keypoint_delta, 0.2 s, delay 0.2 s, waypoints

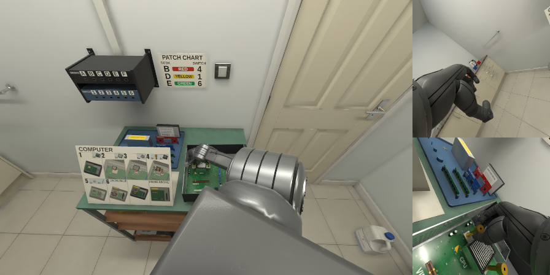R -72 692 491, -3 100 0, -45 -1 89, 10, tips 12 27 105, 20 50 106, 5 50 105, -8 34 51, -18 33 47. L -564 395 -104, -40 91 14, 71 40 -58, 28, tips 13 -11 91, 13 -67 92, 5 -36 62, -8 -34 55, -18 -33 50. Base. Head -60 46. Camera 772, 0 72 70, 100 0 0

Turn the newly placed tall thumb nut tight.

R499500499491499511515500497t503513496i498494498m500495498r500501497l500501497 L500500501503502496497498502t499501500i500500500m500500500r500500499l500500500 B500500500 E501500
